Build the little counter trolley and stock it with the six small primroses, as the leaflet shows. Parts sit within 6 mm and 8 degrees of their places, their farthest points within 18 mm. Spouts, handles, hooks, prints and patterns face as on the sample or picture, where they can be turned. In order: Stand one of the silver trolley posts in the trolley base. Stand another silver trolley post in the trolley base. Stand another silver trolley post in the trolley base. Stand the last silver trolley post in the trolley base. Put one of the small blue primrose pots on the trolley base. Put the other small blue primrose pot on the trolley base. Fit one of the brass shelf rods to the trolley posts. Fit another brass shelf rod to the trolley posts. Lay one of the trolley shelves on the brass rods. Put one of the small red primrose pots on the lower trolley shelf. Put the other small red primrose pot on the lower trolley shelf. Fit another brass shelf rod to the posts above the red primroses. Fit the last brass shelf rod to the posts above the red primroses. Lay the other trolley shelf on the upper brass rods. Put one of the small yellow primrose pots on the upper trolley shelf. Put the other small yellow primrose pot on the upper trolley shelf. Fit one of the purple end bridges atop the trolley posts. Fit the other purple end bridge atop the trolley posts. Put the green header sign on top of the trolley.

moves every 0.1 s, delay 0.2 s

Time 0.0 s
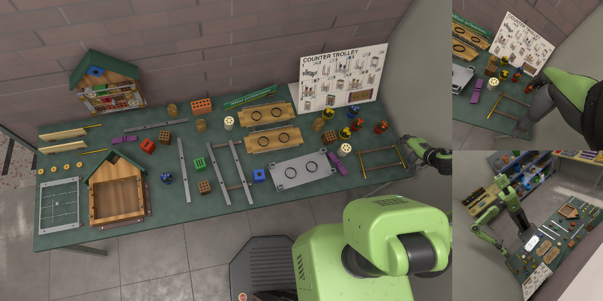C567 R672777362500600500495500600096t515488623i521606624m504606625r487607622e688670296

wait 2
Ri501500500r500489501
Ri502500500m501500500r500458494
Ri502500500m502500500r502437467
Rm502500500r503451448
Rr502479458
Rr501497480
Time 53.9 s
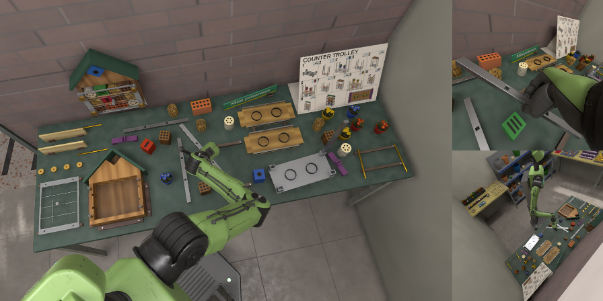C567 R471808379471594520568506573012t515533624i522560626m505560625r490536560e521743302

R457479495506489513500
R458479493506489514500
R460479491505490514500
R463479490505491513500
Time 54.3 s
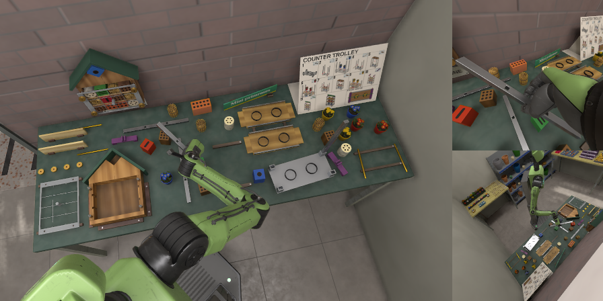C567 R452799378450584521552510585011t515533624i522560626m505560625r490536560e520744300

R469481490504493512500
R476485491503495510500
R484490493502496508500
R490494496501498505500
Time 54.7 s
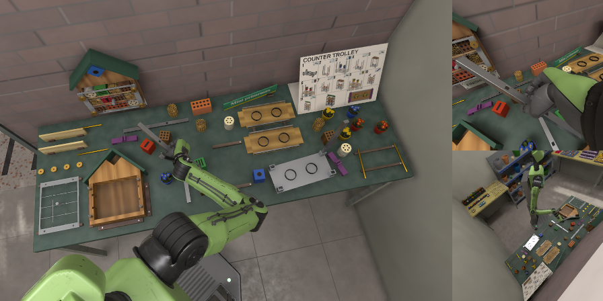C567 R439792374436574519542513590011t515533624i522560626m505560625r490536560e519745299

R496497498
hold
hold
hold
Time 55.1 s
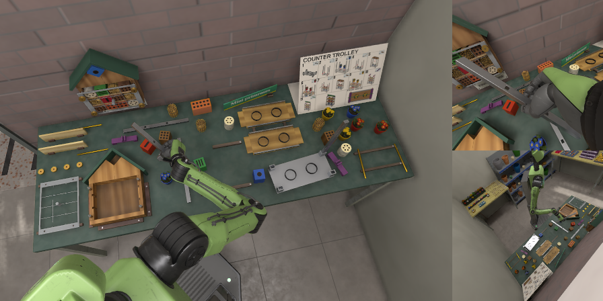C567 R435789373431570519539514591011t515533624i522560626m505560625r490536560e519746298

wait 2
B500500496
B501500488
B502500479
B503500470
B504500462
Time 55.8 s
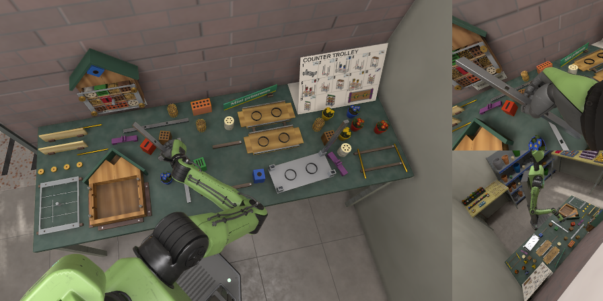C567 R438789374432570520541514590011t515533624i522560626m505560625r490536560e520746296

R501499499 B505500454
B506500448
R501500500 B506500441
B507500435
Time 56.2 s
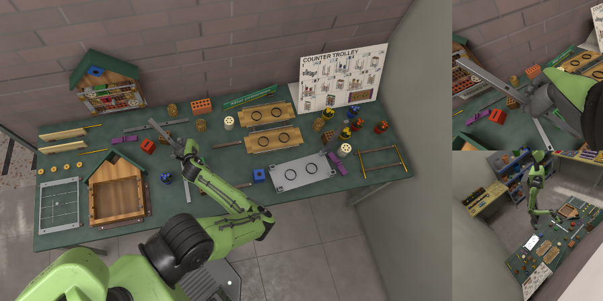C567 R455789376435570528551514585011t515533624i522560626m505560625r490536560e528746289

B507500430
B508499426
B508499422
B508499419
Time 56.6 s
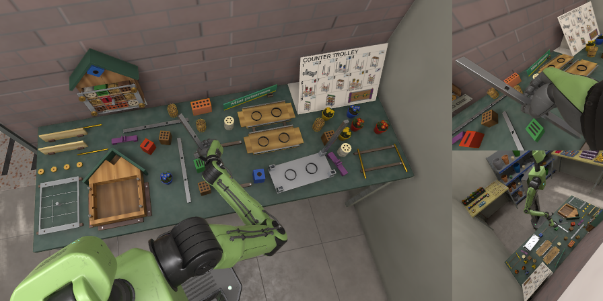C567 R482789376441570540567514573011t515533624i522560626m505560625r490536560e537746275

B508499417
R501499499 B509499417
B509499416
B508499417
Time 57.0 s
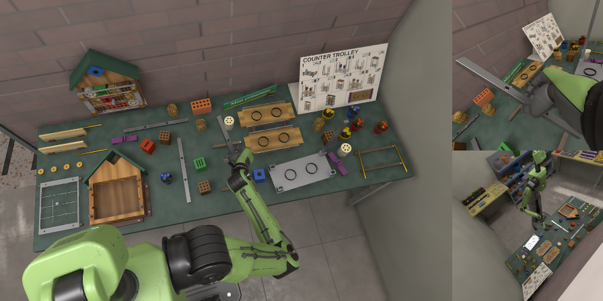C567 R510789370451570552581514557011t515533624i522560626m505560625r490536560e542746262

B508499419
B508499423
B508499426
B507499429
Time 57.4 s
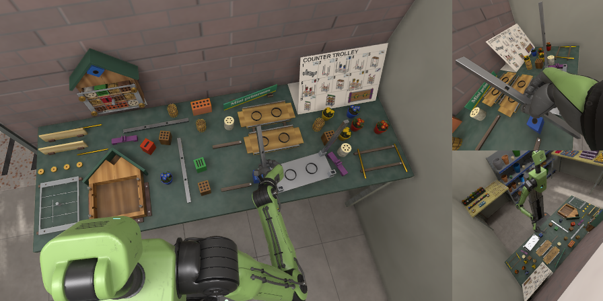C567 R545789353467570563593514533011t515533624i522560626m505560625r490536560e546746238

R499499501 B507499435
B506499441
B505500448
B504500455
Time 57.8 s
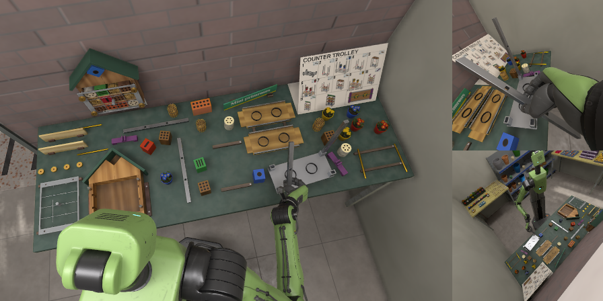C567 R566789335481570569598514513011t515533624i522560626m505560625r490536560e544746223

B504500462
B503500469
R499500501 B502500478
B501500487
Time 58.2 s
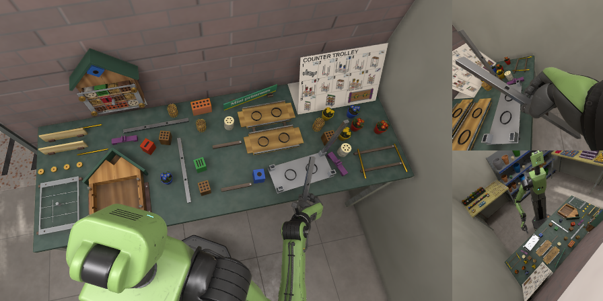C567 R577789322489570570599514502011t515533624i522560626m505560625r490536560e542746216

R499500501
hold
hold
hold
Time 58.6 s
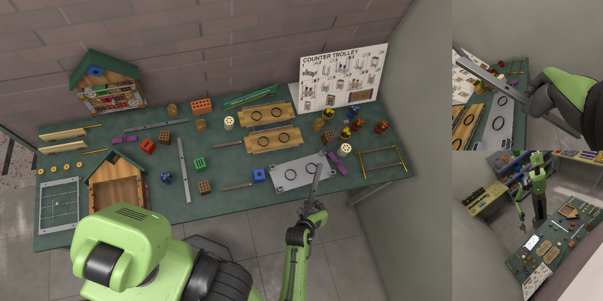C567 R580789318492570571599514497011t515533624i522560626m505560625r490536560e540746213

R500498503502499500500
R499496508504499500500
R495494516507497500500
R491492524510495500500
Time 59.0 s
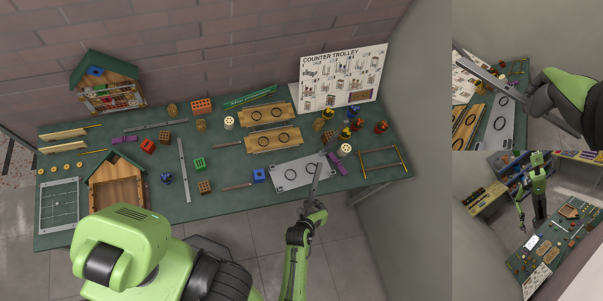C567 R580788319492568573599514498011t515533624i522560626m505560625r490536560e540747213

R489489532513494499500
R487488536515493499500
R485488536516493499500
R485488535517494499500
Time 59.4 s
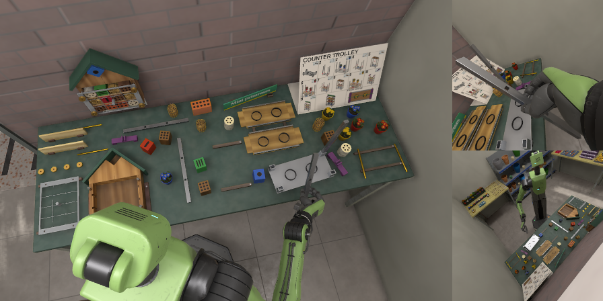C567 R576784333486554583599512509011t515533624i522560626m505560625r490536560e535752220

R484489534517495499500
R483490533517495499500
R481493532517496499500
R478495531517496499500
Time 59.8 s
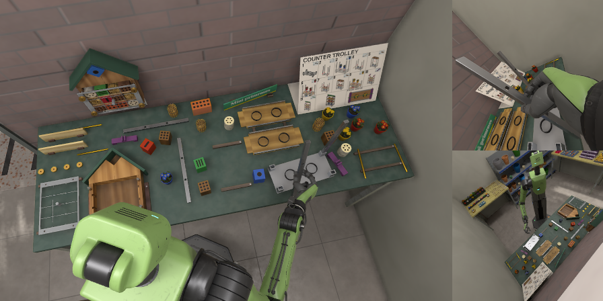C567 R569779348479532592598506520011t515533624i522560626m505560625r490536560e527758231

R475499530517497500500
R474502527516498500500
R476504521513499501500
R479505515510499501500
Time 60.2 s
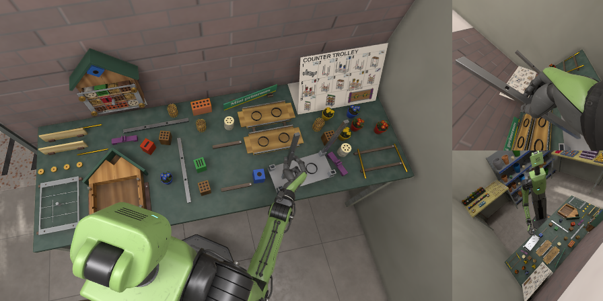C567 R559777361476509597597499525011t515533624i522560626m505560625r490536560e517762244

R484505509506500501500
R490504505503500501500
R495502502
hold
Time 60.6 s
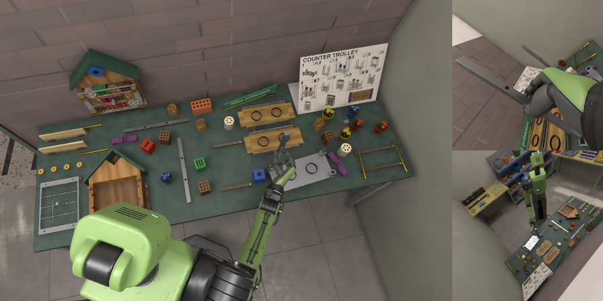C567 R552779367475499597597498525011t515533624i522560626m505560625r490536560e511763251

R500500499500500500500
hold
hold
hold
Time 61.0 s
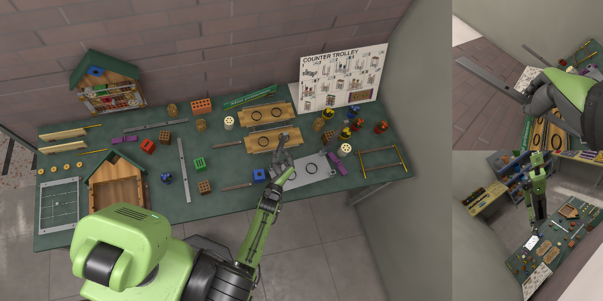C567 R552779367475498597597498525011t515533624i522560626m505560625r490536560e511763251

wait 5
R501503500
R501507501
R501510501
R500510502
R500508501
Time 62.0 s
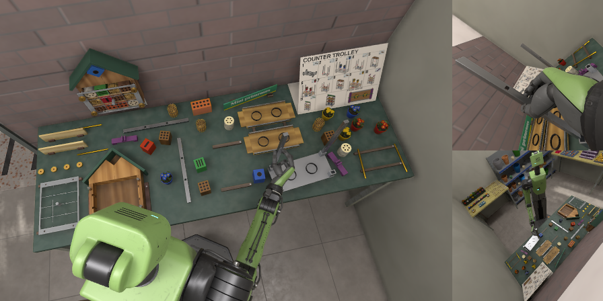C567 R552781367475498597597498525011t515533624i522560626m505560625r490536560e511763252

R500505501
R500504500
R500503500
R500504500
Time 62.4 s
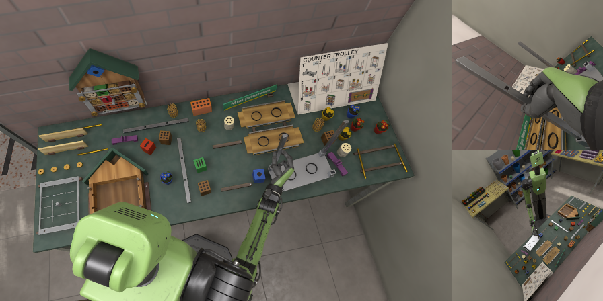C567 R552784367475498597597498525011t515533624i522560626m505560625r490536560e511763254

R499505500
R499508500
R500509500
R500512499
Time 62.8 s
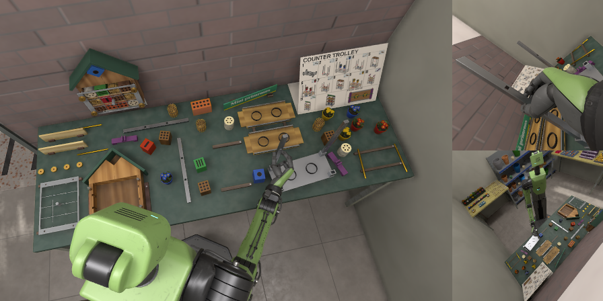C567 R552785367475498597597498525011t515533624i522560626m505560625r490536560e512762254

R500513499
R500514499
R500514500
R500514499499500501500
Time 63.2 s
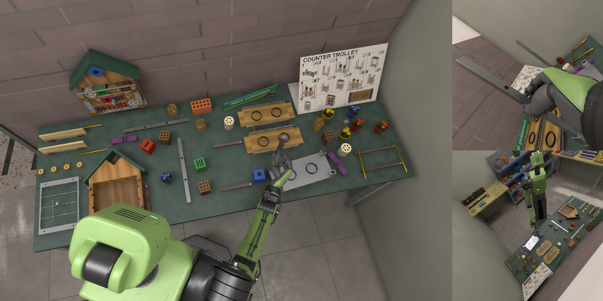C567 R552789367475497597597497525011t515533624i522560626m506560625r490536560e512762257

R500513499
R500512499
R500511499
hold
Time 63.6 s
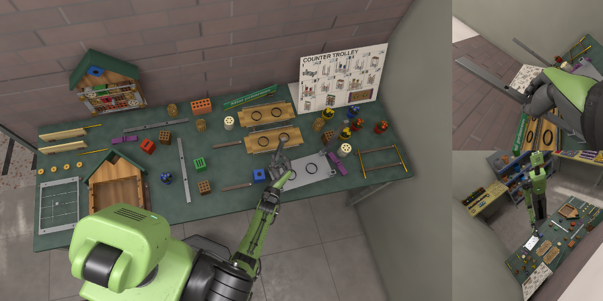C567 R552792367475497597597498525011t515533624i522560626m506560625r490536560e512762259

R500507499498500500500
hold
hold
R500503499
R500500499
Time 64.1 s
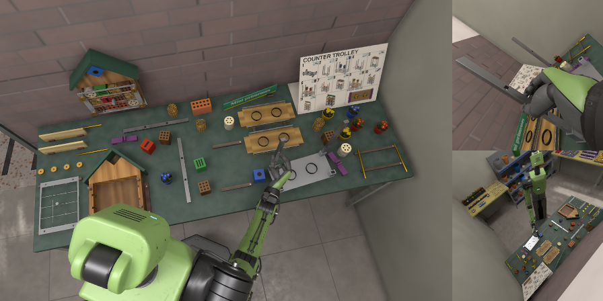C567 R552793367475497597597497524011t516533624i522560626m506560625r490536560e513762260

hold
hold
R501501500
hold
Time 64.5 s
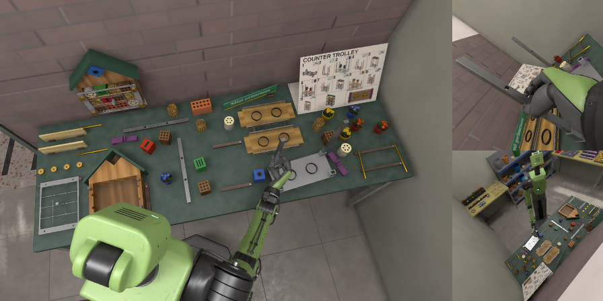C567 R552793367475498597597498525011t515533624i522560626m506560625r490536560e512762258

hold
R500501500
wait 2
Rt497496499i500508500m501508499
Rt495481499i499508500
Rt495481499i499508500m501508499
Rt497484499i500509500m500510500
Rt499500501m499507501
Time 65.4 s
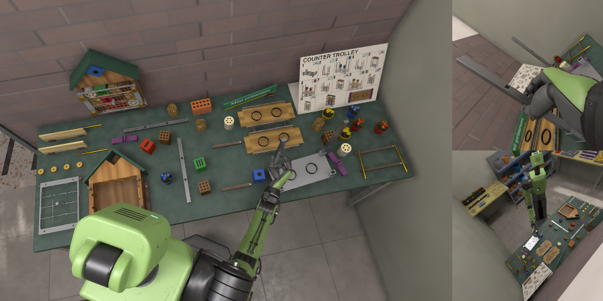C567 R552793367475498597597498524021t513529623i522565626m506565624r490536560e512762258

Rt500506501i500503500m498503501
Rt501508501m498500501
hold
hold
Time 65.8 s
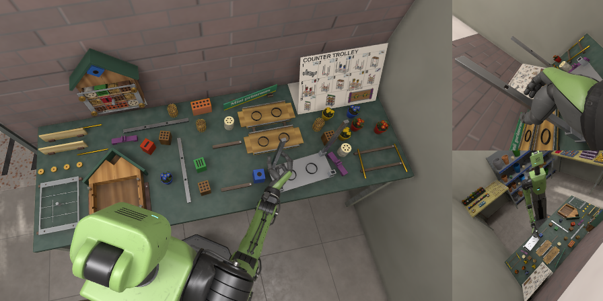C567 R552793367475498597597498524039t510519624i522573626m505573625r490536560e512762258

Rt500501500
hold
hold
R502499495
R504499489
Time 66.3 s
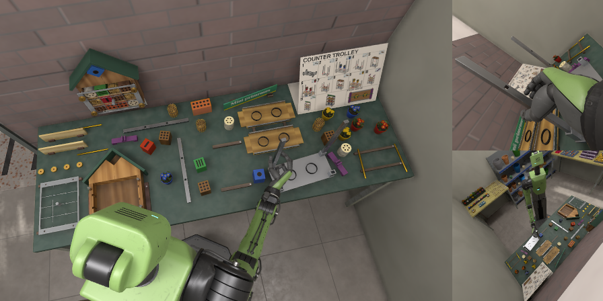C567 R552793367475498597597498524035t511523624i521573626m504573625r490536560e512762258

R506500481501500500500
R507501476500499500500
R507501474496499498500
R506502476492500497500
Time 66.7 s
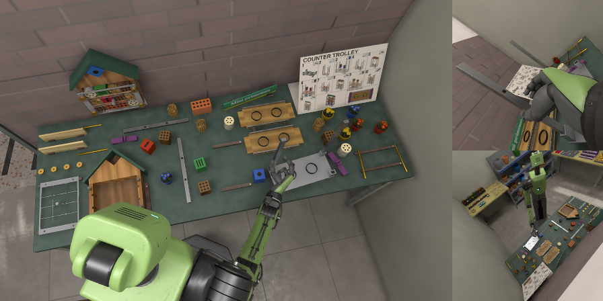C567 R554793360475498597597498525035t511523624i521573626m504573625r490536560e514762251

R504501484488500495500
R502500493485500494500
R501498498483500493500
R501497499483500492500
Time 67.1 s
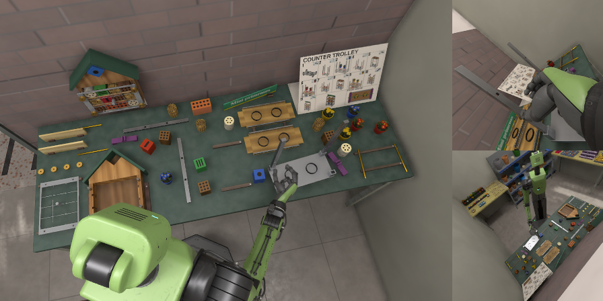C567 R556794353475516596597496526035t511523624i521573626m504573625r490536560e514762240

R502495497484499492500
R502493495484499492500
R503491494483498491500
R503490493483498491500
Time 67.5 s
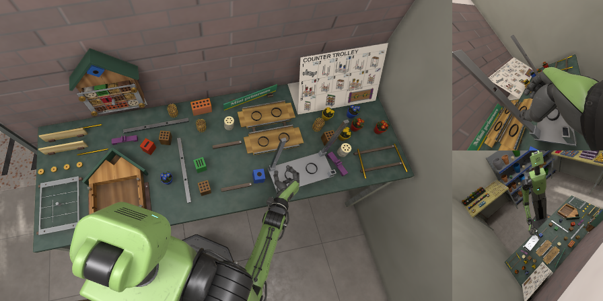C567 R557793351478542588596492528035t511523624i521573626m504573625r490536560e515762236

R503489491484498491500
R504488490484498491500
R504486488484497491500
R504484487484497491500
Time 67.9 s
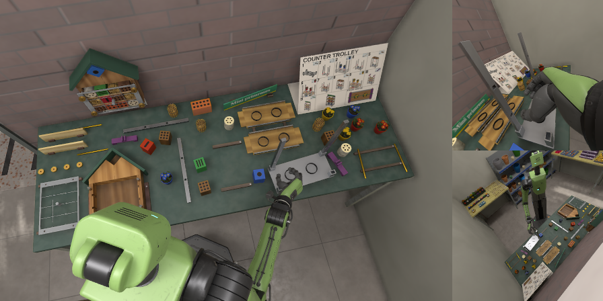C567 R559789347482565574593487534035t511523624i521573626m504573625r490536560e519761233

R505483485485497491500
R506482484485497491500
R506481482485497491500
R506480482485497491500
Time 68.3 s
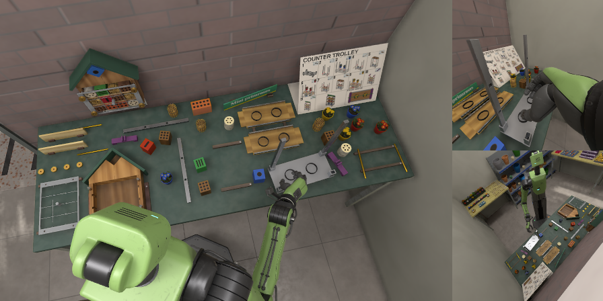C567 R561783339489582556590484541035t511523624i521573626m504573625r490536560e524759231

R505482484487497492500
R504485487490498493500
R503490491494499496500
R502494495496499497500
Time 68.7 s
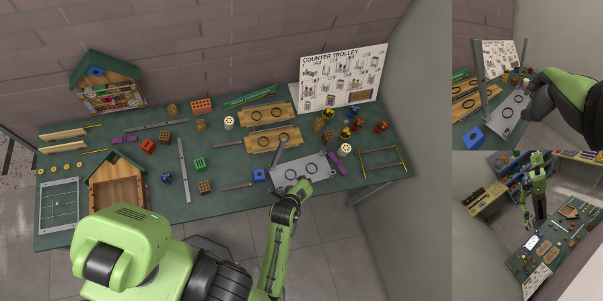C567 R564775332497592539586482548035t511523624i521573626m504573625r490536560e530757231

R501497498
hold
R500500500
hold
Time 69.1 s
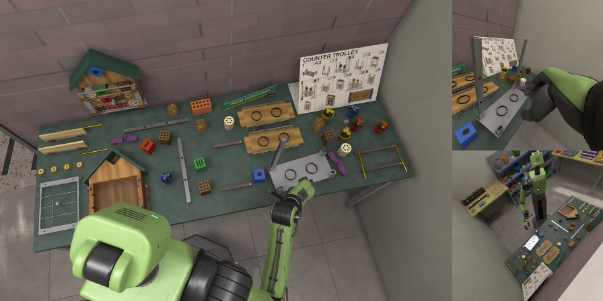C567 R564774330499593536585482549035t511523624i521573626m504573625r490536560e531756230

hold
B497500510
B492500527
R499500500 B486499546
R498499500 B483499557
B481499561
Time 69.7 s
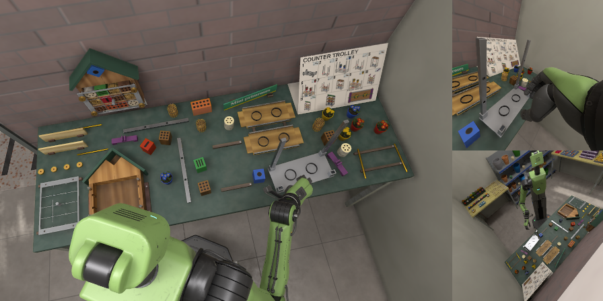C567 R559774334497593536583482553035t511523624i521573626m504573625r490536560e531756233

B482499557
B486499548
B491500531
B496500513
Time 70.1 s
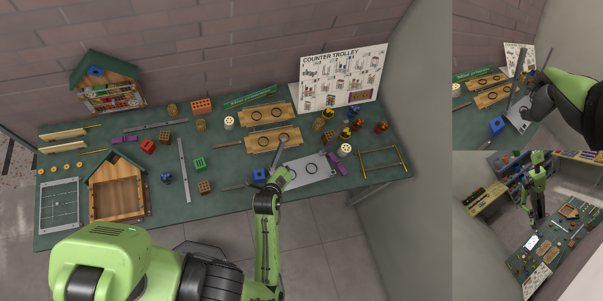C567 R539774343491593535572482567035t511523624i521573626m504573625r490536560e529757239

R501501500 B501500507
B505500514
B507500526
R499500502 B510500538
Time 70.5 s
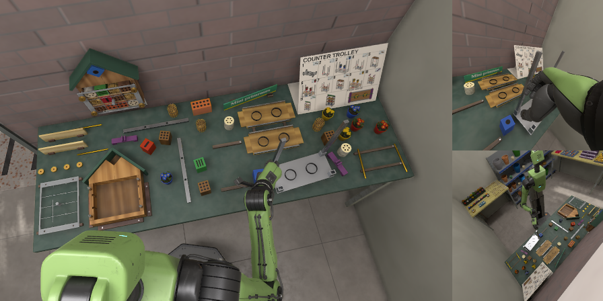C567 R534774346490593535569482570035t511523624i521573626m504573625r490536560e530756242

R498500502 B512500548
B514501556
B516501563
R499500501 B518501569
